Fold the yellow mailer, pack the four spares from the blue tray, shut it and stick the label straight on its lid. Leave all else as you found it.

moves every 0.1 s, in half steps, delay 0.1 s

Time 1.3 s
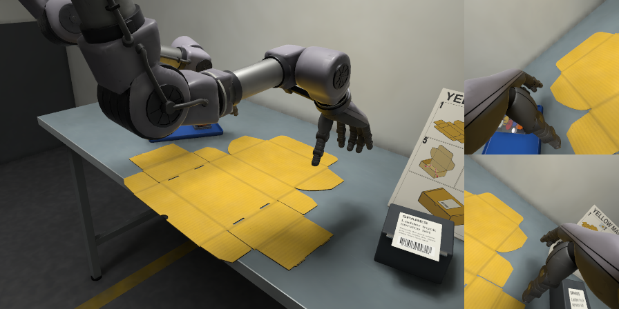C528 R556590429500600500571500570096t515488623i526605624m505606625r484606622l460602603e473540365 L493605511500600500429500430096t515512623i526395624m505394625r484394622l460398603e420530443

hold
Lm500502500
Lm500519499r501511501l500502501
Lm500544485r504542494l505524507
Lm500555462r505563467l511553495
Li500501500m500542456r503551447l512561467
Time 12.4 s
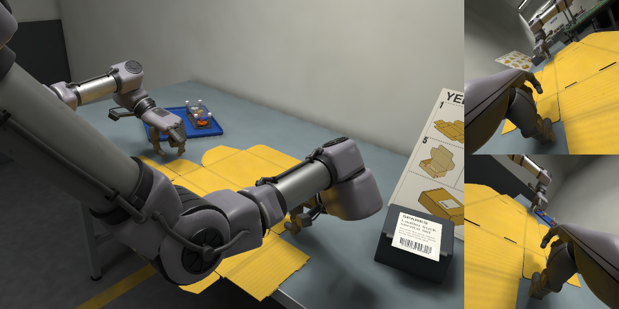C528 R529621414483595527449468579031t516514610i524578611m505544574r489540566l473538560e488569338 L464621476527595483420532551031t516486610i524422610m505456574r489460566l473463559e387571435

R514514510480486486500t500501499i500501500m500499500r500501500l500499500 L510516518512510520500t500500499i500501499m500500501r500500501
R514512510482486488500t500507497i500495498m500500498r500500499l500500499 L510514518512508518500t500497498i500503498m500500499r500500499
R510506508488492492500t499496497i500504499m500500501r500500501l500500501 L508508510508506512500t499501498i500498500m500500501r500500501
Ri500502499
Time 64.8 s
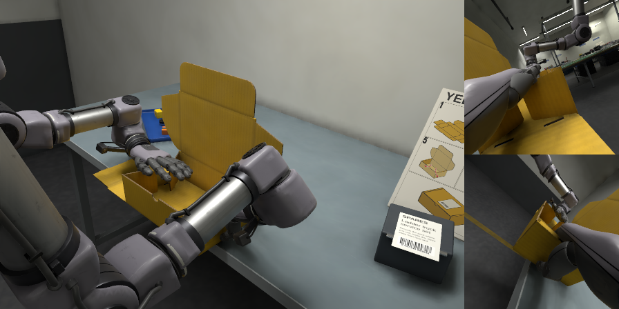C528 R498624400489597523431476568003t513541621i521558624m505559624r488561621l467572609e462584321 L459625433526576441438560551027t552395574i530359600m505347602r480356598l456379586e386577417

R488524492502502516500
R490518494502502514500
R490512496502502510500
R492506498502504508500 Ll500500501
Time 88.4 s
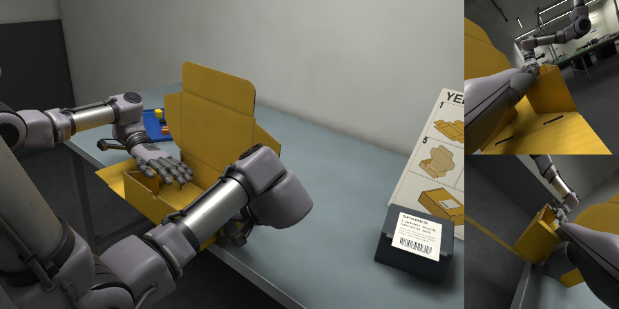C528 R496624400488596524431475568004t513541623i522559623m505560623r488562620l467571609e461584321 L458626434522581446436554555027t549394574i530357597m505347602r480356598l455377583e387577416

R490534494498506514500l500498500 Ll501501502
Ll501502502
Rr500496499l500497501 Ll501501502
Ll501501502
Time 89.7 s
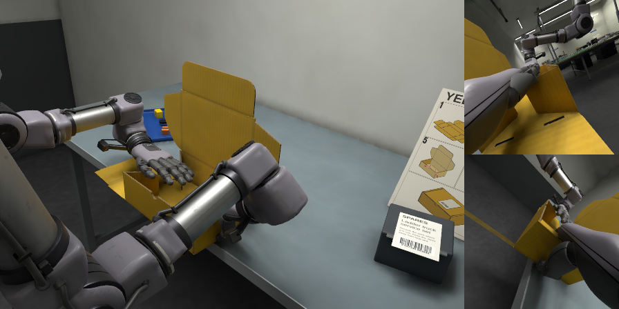C528 R496625399492598521432479571003t513543621i522560623m505562623r488563621l466575609e458585322 L459626434523581446436554555027t549394574i530357597m505347602r480356598l456378585e387577416

Ll501501501
R486538498 L494502498l501501501
R486536498 L498496498l501500500
R488534498 L500482498l501500500
R488530498 L502470498l501500500
R488528498 L504462492l501500500
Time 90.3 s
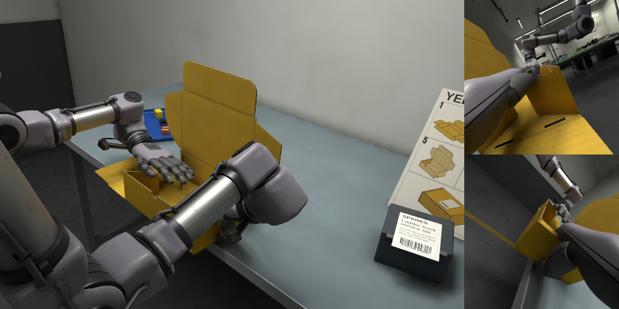C528 R496625399491598520433479571003t513543621i522561623m505562624r488563621l466574609e459585322 L460623434522581446436554555027t549394574i530357597m505347602r480356598l456379586e387578415

R488528498496502510500 L512456482t503500500
L522462474t504501500
L528474468t506502500
L522486476
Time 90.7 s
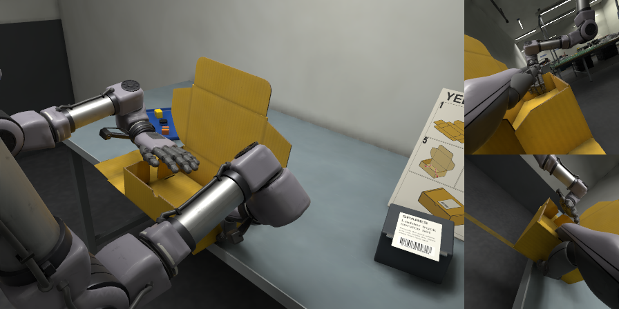C528 R497625399490597521433478571003t513543621i522561623m505562624r488563621l466574609e460584322 L464615430522581446436554555028t552395574i530357597m505347602r480356598l456379586e389579410

L508494488t503501500
hold
hold
hold
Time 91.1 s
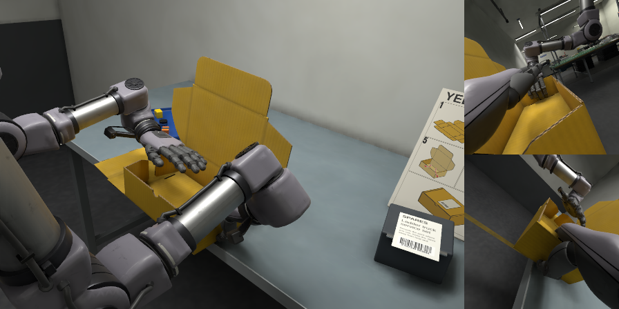C528 R497625399490597521433478571003t513543621i522561623m505562624r488563621l466574609e460584322 L467614427522581446436554555029t556396574i530357597m505347602r480356598l456379586e390579409

hold
hold
L494502502
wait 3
Lt500501501i500501502m500502502
Lt499505507i499506507m500526518r501511510l500502502
Lt495513514i498519516m500582519r506557524l506527517
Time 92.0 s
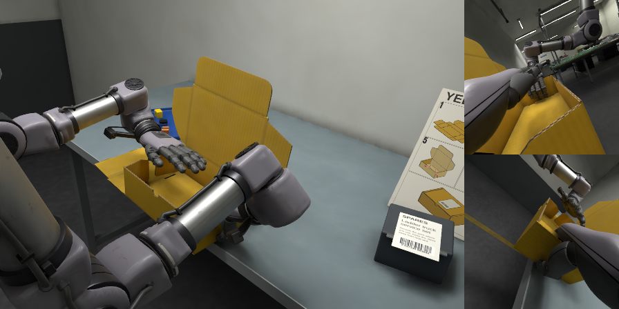C528 R497625399490597521433478571003t513543621i522561623m505562624r488563621l466574609e460584322 L466614427522581446436554555027t555398576i530359599m505353608r480358600l456379586e390579409

Lt487519517i497522517m500607479r509598498l515569510
Lt481519513i497523515m500581443r507590454l516581474
Lt483515510i498515509r503549439l511554454
Lt490506501i499510505l503518463
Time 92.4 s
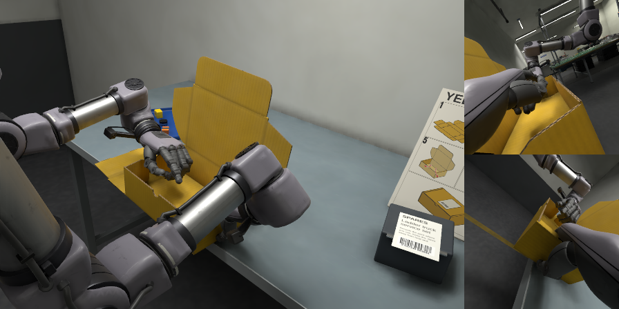C528 R496625399490597521433478571003t513543621i522561623m505562624r488563621l466574609e460584322 L466614427522581446436554555000t537418594i527385619m505461571r489463572l473463571e390579409

Lt497504501m500499493l500501484
Lt498501500m500499497r500500496l500500494
R486528504 Lt499501500 B499499498
R482528514494500506500 Lt499500500 B498498495
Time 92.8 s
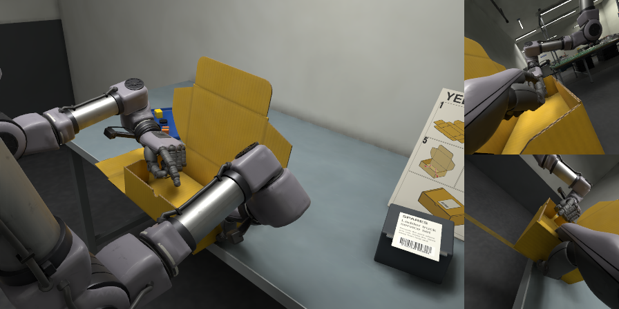C528 R496625399490597521433478571003t513543621i522561623m505562624r488563621l466574609e460584322 L467614427522581446436554555000t533422595i526390621m505459564r489463559l473464555e390579409

R478528526494498506500 B496496490
R472528538496496506500 B494494485
R470528544496494506500 B493493482
R470526544496494506500 B493492482
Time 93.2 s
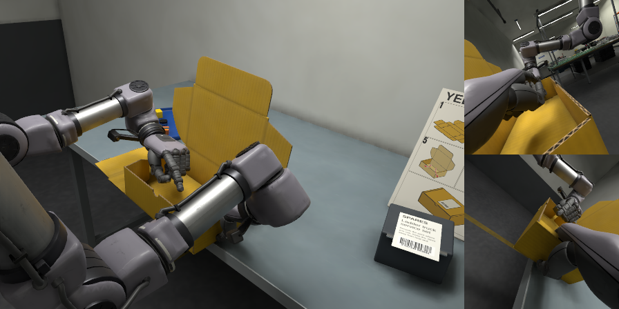C528 R497625399489597521433478571003t513544621i522561623m505562624r488563621l466574609e458583324 L470614421520581445438554557000t533422595i526390621m505459564r489463558l473464555e393579406

R470526542496494504500 B494493483
R474526534 B495494486
R478526524494498504500 B496496490
R484526512 B498498495
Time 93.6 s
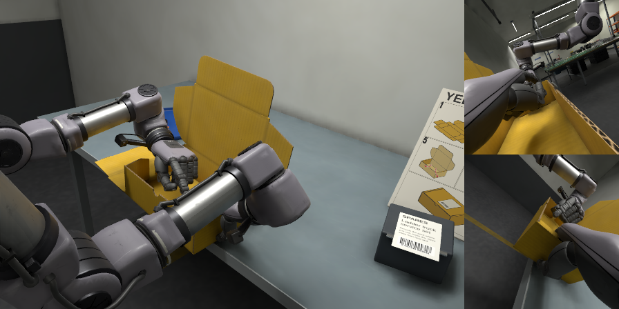C528 R497625399490597521434478571003t513544621i522561623m505562624r488563622l466573609e457581326 L474614414517581444441554560000t533422595i526390621m505459564r489463558l473464555e396579403

Rt507530483l500497500 L496500502
hold
hold
R490512500498500504500 L502490486508496500500
R484522500498500506500 L510478472516492498500
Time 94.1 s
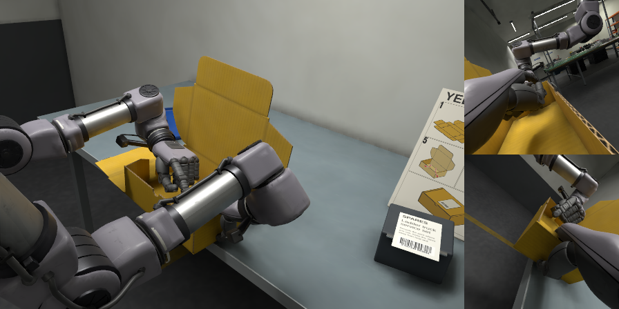C528 R497625399490597520433478571003t513544621i522561623m505562624r488563622l467572609e457580326 L474614414517581445441554560000t533422595i526390621m505459564r489463558l473464555e396579401

R484526500l500497500 L516476460518492498500
R486526496496502506500 L518482462514492500500
L516496468508496500500
L514512476
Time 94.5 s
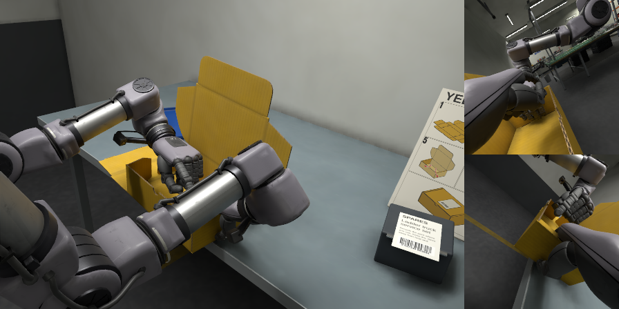C528 R496625400489597521433477571003t513544621i522561624m505562624r488563621l467571609e457580326 L479609407522587456437547562000t533422595i526390621m505459564r489463558l473464555e398581388

L508520486
L500520496
L496520500
L496520500
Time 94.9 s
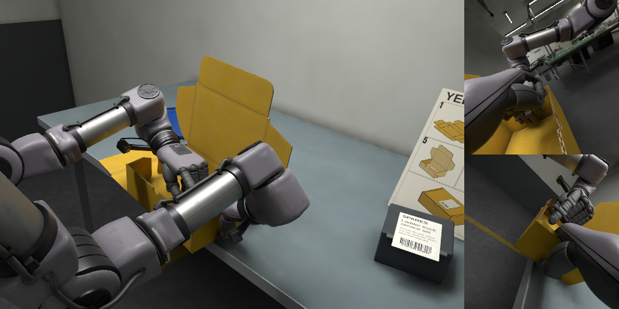C528 R496625400489597521433477571003t513544621i522561624m505562624r488563621l467571609e456580326 L481613404522587456438547563000t533422595i526390621m505459564r489463558l473464555e400580387

L494518500
L494516500
L494516500i500502501
L492514502
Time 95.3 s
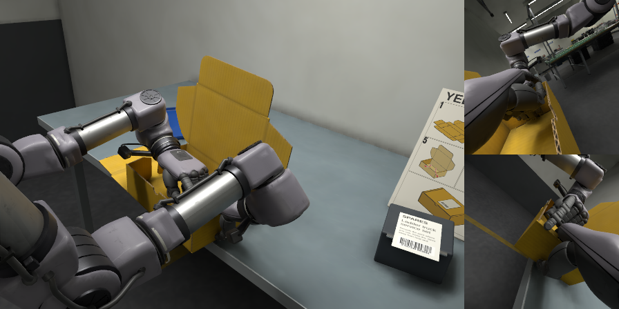C528 R496625400489597521433477571003t513544621i522561624m505562624r488563621l467571609e456580326 L481616404522587455438548562000t533422595i527386619m505459564r489463558l473464555e400580388

L492512502
hold
hold
Li499508503
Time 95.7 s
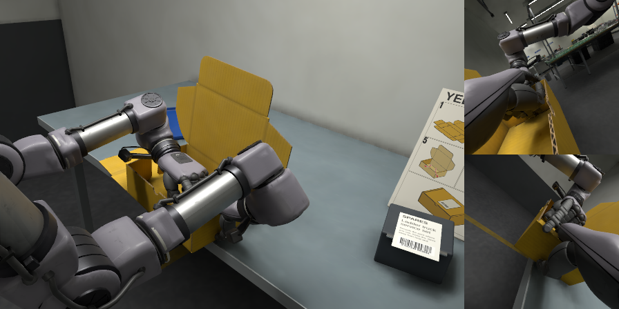C528 R496625400489597521433477571003t513544621i522561624m505562624r488563621l467571609e456580326 L481617404522587455438548562000t533422595i527384618m505459564r489463558l473464555e400580388

hold
L490512502i499512505
L488520502i499512505
L486522502i499514506
L484520498
L482518496i498517507
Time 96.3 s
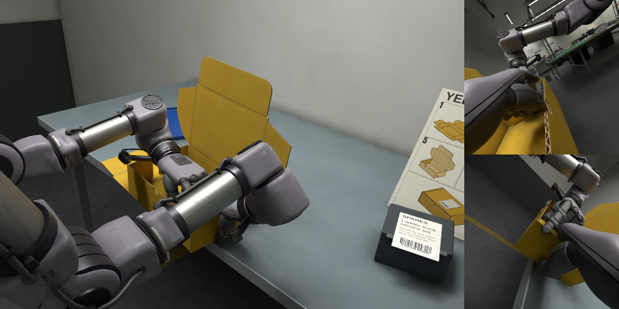C528 R496625400489597521433478571003t514544621i522562624m505562624r488562621l467571609e456580326 L481619405523586455439549562000t533422595i527381617m505459564r489463558l473464555e399580389

L480516492
L478514490504500504500i498519508
L478514490i498521508
Li498519507
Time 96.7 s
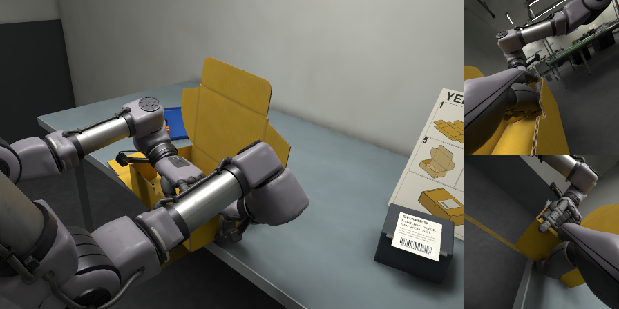C528 R496625400490597520434478571003t514544621i522562624m505562624r488562621l467570609e456580326 L480619403523586455438549562000t533422595i527382618m505459564r489463558l473464555e397581387

Li498521507
Li498521507
Li498522507
Rl500498500 Li498523507
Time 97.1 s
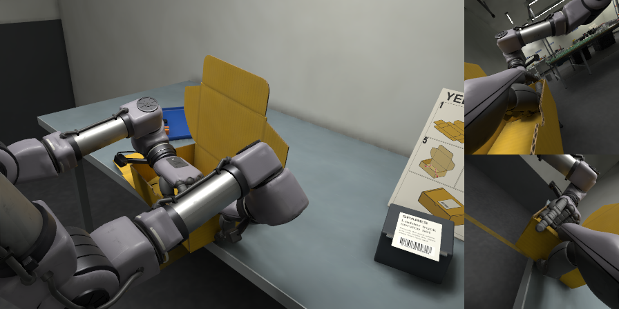C528 R496625400490597520434478572003t514544621i522563624m505562624r488561621l467570609e456581326 L479619403523586455438549562000t533422595i527385619m505459564r489463558l473464555e397581387

L486512500i498524507
L492500506i497525507
L498486512i497526506
L500472518t500501499
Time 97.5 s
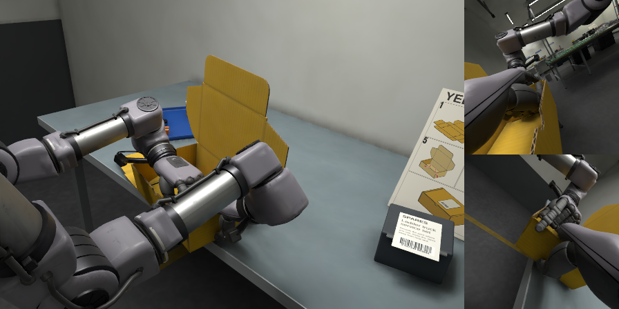C528 R496625400490597520434478572003t514544621i522563624m505562624r488561621l467569609e456580327 L480618403523586455438548562000t533422595i526390621m505459564r489463558l473464555e398581387

L496464522
L488466532506498504500t499500500i498517503
R484524496502496504500 L480478542512498506500t500500501
R484524496500494504500 L478484556520496510500i500501500
